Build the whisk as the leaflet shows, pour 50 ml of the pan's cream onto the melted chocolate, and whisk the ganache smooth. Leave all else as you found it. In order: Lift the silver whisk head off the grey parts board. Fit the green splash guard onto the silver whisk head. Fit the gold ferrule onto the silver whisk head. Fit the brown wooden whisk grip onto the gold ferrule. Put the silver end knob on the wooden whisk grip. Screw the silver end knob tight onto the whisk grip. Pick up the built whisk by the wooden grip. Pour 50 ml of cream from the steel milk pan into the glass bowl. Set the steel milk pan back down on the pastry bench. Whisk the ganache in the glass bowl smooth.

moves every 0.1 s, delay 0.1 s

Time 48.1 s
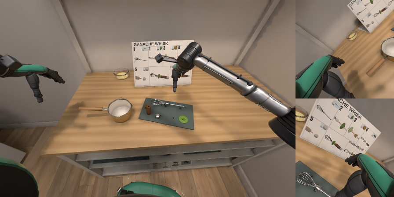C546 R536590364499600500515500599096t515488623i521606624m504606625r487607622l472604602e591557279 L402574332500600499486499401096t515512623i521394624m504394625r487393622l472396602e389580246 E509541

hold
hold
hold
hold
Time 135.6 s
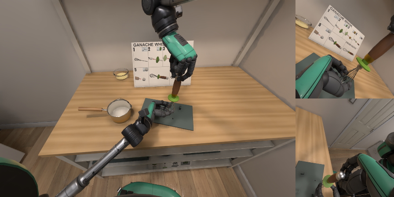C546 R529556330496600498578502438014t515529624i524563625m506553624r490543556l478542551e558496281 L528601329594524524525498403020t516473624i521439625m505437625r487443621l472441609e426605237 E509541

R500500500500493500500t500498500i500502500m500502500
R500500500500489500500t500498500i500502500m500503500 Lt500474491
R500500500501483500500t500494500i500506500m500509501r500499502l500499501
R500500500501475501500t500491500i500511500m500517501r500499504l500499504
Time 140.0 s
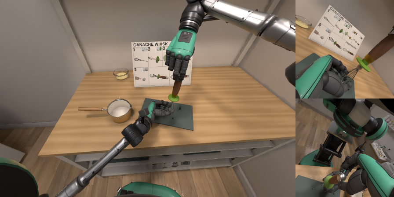C546 R530556331496600497457496410020t515525625i524562625m506559626r490540566l479539559e580523288 L528600328594524524525498403020t515473624i521438625m504437626r488443621l472441609e426605238 E509541

Rt501505499i500497500m500499499
Rt501513497i499494499m500497498r500500498l500500498
Rt501519495i499492498m500494496r500500497
Rt501515496m500494497r500500497l501500497
R500500500500501500500r500500497
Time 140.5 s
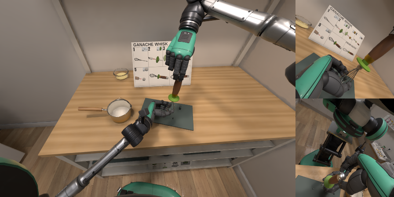C546 R530556331496600497457496410016t515528624i524561626m506558625r490540564l479539557e580523288 L528600328594524524525499403020t515473624i521438625m504437626r488443621l472441609e426605238 E509541

R500500500500512500500r500500497l501501498
R500500500500527499500r500500497l500500498
R501500499499540499500r500500497l500500498e538500482
R501500499499549499500t503515496i498491497m500493497r500500497l500500498
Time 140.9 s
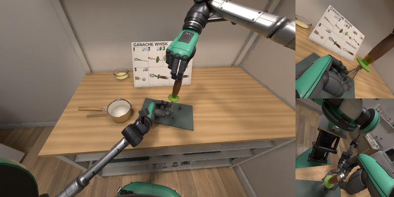C546 R530557331497600498428496430016t514528624i524561626m506558625r490540560l479540554e589524284 L528601328594524524525498403020t515473624i521438625m504437626r488443621l472441609e426605237 E509541

R501499499499552499500t503517495i498490496l500501498e545498472
R500500499498553499500t504519494i498489496m499492496r500501498l500501498
R500500500499554499500e537490467
R500499500499553499500i498490497r500501498l500501499
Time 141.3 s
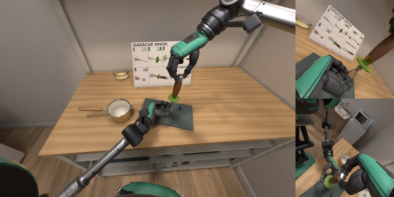C546 R530557332497600497400497502015t513528624i524560625m506558625r490541558l479541552e606521272 L528601329594524524525498403020t515473624i521438625m504437626r488442621l472441609e426605238 E509541

R500499499499552499500r499501499l500501499e522481470
R500500499499551499500
R500500499499550499500e505472480
R500500500500549498500i498489496r500502499
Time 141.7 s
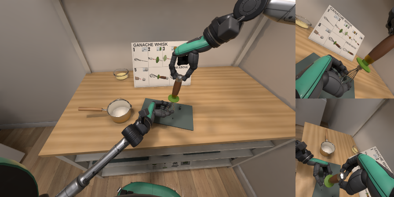C546 R530557331496600497429500570015t514529624i524561625m506558625r490542557l478542551e612512261 L528601329594524524525499403020t514473624i521439625m504437626r488442622l472441609e426605238 E509541

R500500500500549498500
R499499500499550498500
R500499500499551498500e471469510
R500500501499552498500
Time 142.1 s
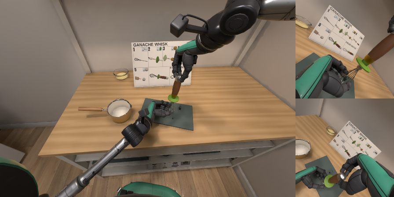C546 R530556331495600497494503600015t514529624i524561625m506558624r490543556l478542551e605499262 L528601329594524524525499403020t514473624i521439625m504436626r488442622l472441609e426605238 E509541

R500500501499550497500e459473517
R500499500499544497500
R500499500499532498500
R500500500500516498500
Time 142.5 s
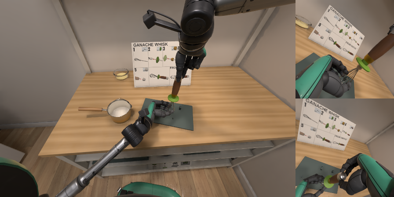C546 R530557332495600498554505584015t514529624i524561625m506558625r490543556l478542551e591492268 L528601329594523524525498403020t515473624i521438625m504437626r488443622l472441609e426605238 E509541

R500500500500505499500t505516496m500494498
Rt505513497i498491497m500496499
R500499499
Rm500496498 Lt502475492
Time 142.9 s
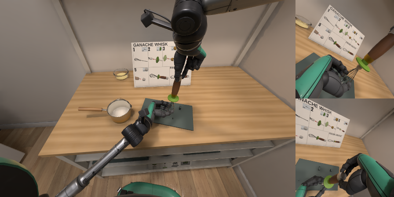C546 R530557332496600498558504581016t515528624i523561625m506558625r490543556l478542551e589491269 L528601329594524524525498403020t515473624i521438625m504437626r488443622l472441609e426605238 E509541

R500500500500502500500t504515496i499490497m500495498
R500500500499521499500t504519494i499489496m500493497e480494507
R500500500498542499500i498488496
R498499500498552498500t504522493i497487495m500492496e456498518
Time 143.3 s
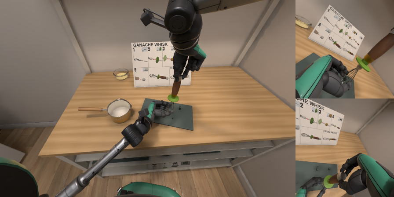C546 R530557332495600498580505560015t515529624i524561625m506558625r490543556l478542551e581490272 L528601329594524524525499403020t515473624i521438625m504437626r488443621l472441609e426605238 E509541

R498500500498552498500t505524491i497485494m500491495
R499500500499534498500t505527491i497484494m499489495
R501499499500513499500
R502499499t505524491i497485494m499491495
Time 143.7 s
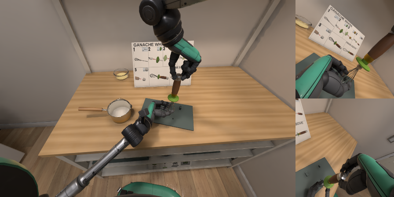C546 R530557331496600498599504514015t515529624i523561625m505557625r490543556l478542551e571491276 L528601328594524524525498403020t516473624i521438625m504437626r488443621l472441609e426605237 E509541

Rt504518494i498487495m500494497
R499500500500503500500m501494497
R499500500499521499500
R500500500498541499500e477511512
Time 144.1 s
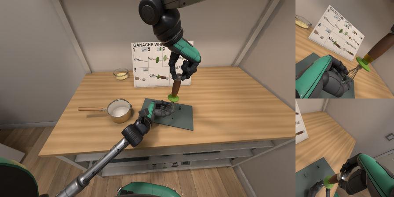C546 R530557332496600498600504500015t515529624i524561625m506557625r490543556l478542551e568493278 L528601329594524524525499403020t516473624i521438625m504437626r488443621l472441609e426605238 E509541

R500500500498552499500t504520494
R499499500498552498500t504523492i498485494m499492496e478514510
R500499500499533499500t504525491i497484494m499490496
R500499500500512500500t505527490m499490495
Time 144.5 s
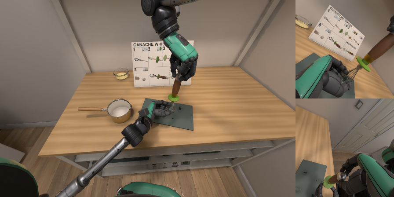C546 R530556331496600498578501438015t514529624i524561625m506557625r490543556l478542551e560497282 L528600328594524524525498403020t516473624i521438625m504437626r488443621l472441609e426605237 E509541

R500499499500502500500t505524492i497485494m500491496
Rt504518494i498487495m500494497 Lt500475492
Rt503515496i499490496m500495498
R500500500500498500500t501506499i499496499m500498499
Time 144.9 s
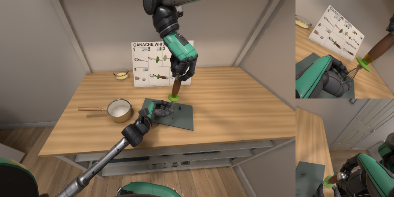C546 R530556331496600498577501437015t515529624i523561625m506557625r490543556l478542551e559498282 L528600329594524524525498403020t516473624i521438625m504437626r488443621l472441609e426605238 E509541

R500500500500496500500t499500500i499500500m499500500
R500500500500495500500t500499500i499501500m500501500
R500500499500493501500t500499500i500502500m500502500
R500500499501489501500t500498500i500502500m500503500e501493497
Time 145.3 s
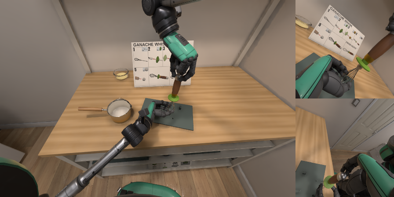C546 R530557331496600497582502443019t515527624i523564626m505559625r490543556l478542551e560497282 L528601328594524524525498403020t516473624i521438625m504437626r488443621l472441609e426605238 E509541

R500500500501485500500t500496500i500505500m500507500r500499501l500500501
R501499500501477500500t500492500i500510500m500513500r500498503l500499504
R500499500501469501500t500495500i501508500r500497504l500499503
R500500500501460502500m501507500r500499506l501498505e517485487
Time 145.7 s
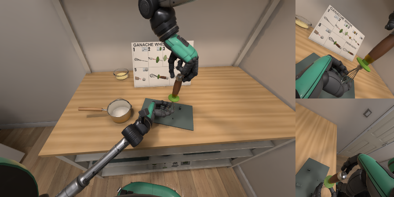C546 R530557332496600498596503473036t515520624i523573626m505571625r490541559l478541554e563493279 L528601329594524524525498403020t516473624i521439625m504437626r488443621l472441609e426605238 E509541

R501500499501453502500r500499504l500500503
R501499499502450501500l500500503
R500499500502450501500r500500502l500500502e534490482
R500500500502450502500r500500502
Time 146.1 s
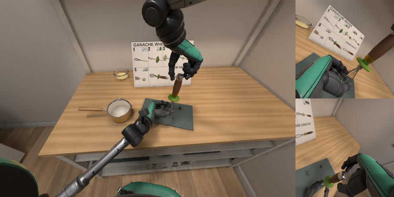C546 R530557332496600497589504545038t514520624i524574626m506573625r490540563l478540558e575488272 L528601329594524524525499403020t516473624i521439625m504437626r488443621l472441609e426605238 E509541

R500500499502450502500r500500502 Lt499474492
R500500499501450502500r500500502l501500501e545508481
R500500500501450502500
R500500500502450502500l501499501
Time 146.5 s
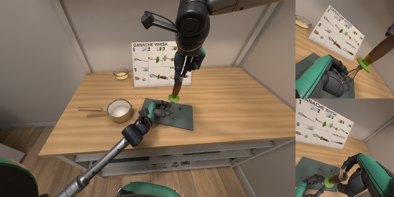C546 R529557332496600497533504594038t514520624i524574626m506573625r490540566l479540559e594491265 L528601329594524524525499403020t515474624i521439625m504437626r488443621l472441609e426605238 E509541

R501500500502450502500e541526483
R501500500501450502500
R500500500501451502500
R500500500501453502500
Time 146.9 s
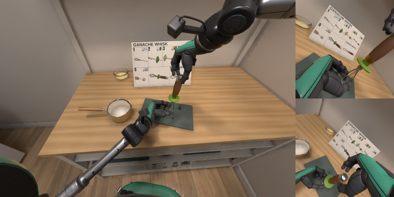C546 R529556331497600498459501591038t514520624i524574626m506573625r490540566l479539560e609503260 L528600328594524524525499403020t515474624i521439625m504437626r488443621l472441609e426605238 E509541

R500500501500454503500e514540508
R501501501500453503500e506544516
R501502501500451502500
R500501500500449502500
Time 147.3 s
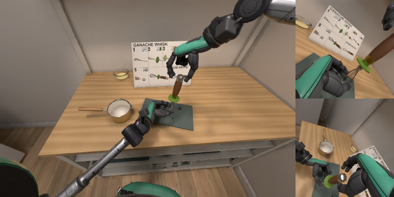C546 R530557331498600499410499543038t514520624i524574626m506573625r490540566l479539560e612519265 L528601328594524524525498403020t515474624i521439625m504437626r488443621l472441609e426605238 E509541

R499499500500449503500
R499500500500449503500e471513531
R500500500500449502500
R500500500500449501500e459503530
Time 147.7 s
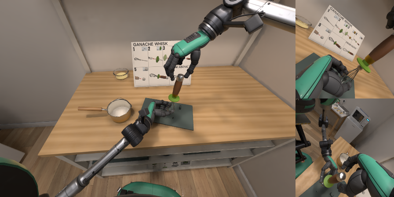C546 R530556331496600499405496468038t514520624i524574626m506573625r490540566l479539560e600525277 L528600328594524524526498403020t515474624i521439625m504437626r488443621l472441609e426605238 E509541

R499500499500449501500e455494527
R499500499500452501500
R499500499500459500500
R499500499500472500500 Lt501474491i500511497
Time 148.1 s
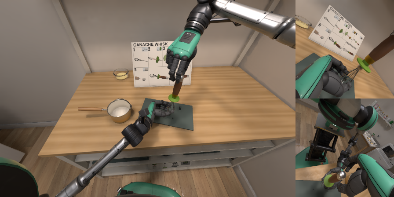C546 R530557332496600499448497415038t514520624i524574626m506573625r490540566l479539560e583524287 L528600328594524524525499403020t515474624i521439625m504437626r488443621l472441609e426605238 E509541

hold
R501500499499497499500
hold
Rt501501500i500499500
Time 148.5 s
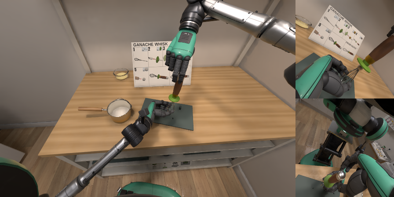C546 R530557331496600498458496409038t514520624i524574626m506573625r490540566l479539560e580524288 L528600328594524524525499403020t515473624i521439626m504437626r488442622l472441609e426605238 E509541

R500499500t501505500i500494500m500495500
R503500499
Rt500505500i500494500m500495500
R502500499t500504500i500494500m500495500
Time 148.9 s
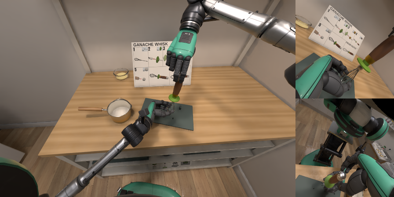C546 R531557331496600498458496410028t515525624i524568626m506568625r490540566l479539560e581524288 L528600328594524524525499403020t515473624i521439626m504437626r488442622l472441609e426605238 E509541

Rt500504500i500494500m500495500
Rt500504500i500494500m500495500
Rt500504500i500493500m500495500
Rt500499500i500499499m500495500
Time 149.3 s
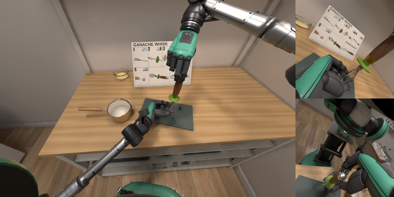C546 R531557331496600498458496410019t515527625i524562626m506562625r490540566l479539560e581524288 L528600328594524524525498403020t515473624i521438626m504437626r488442621l472441609e426605238 E509541

Rt500503499i499497499m500499500
Rt501515496i498493498m500496498r500500498l500500498
Rt502525492i498488496m499492496r500500497l500500497
Rt502522493i498489496r500500497
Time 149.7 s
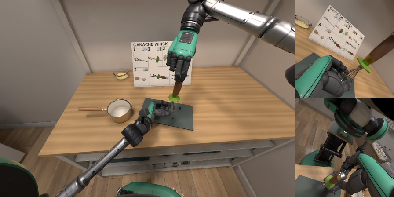C546 R531557331496600498457496410017t515529624i524561626m506561625r490540564l479539558e581524288 L528600328594524524525498403020t515473624i521438626m504437626r488443621l472441609e426605238 E509541

Ri498488496m500491496r500500497l501501497
Rm500491496r500500497
Rr500500497l501501498
R500499500500510500500r500500497l500500498e509497496
R500500500500525499500 Lt502474491m500514492
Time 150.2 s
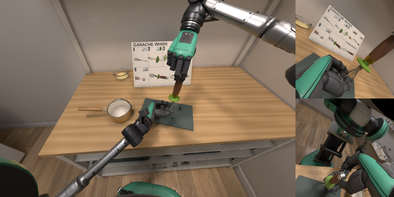C546 R531557331496600497456496410016t515529624i524560626m506561625r490540560l479540555e582524287 L528600328594524524525499403020t515473624i521438626m504437626r488443621l472441609e426605237 E509541

R501500499499538499500t502522493i497487496r500501497l500500498
R501500499499547499500t504524492i497486495m500489495l500501498e543501477
R501499499499552499500t505527490i497485494m500488494
R500499499499553499500t506529489r499501499l500501499e543493467
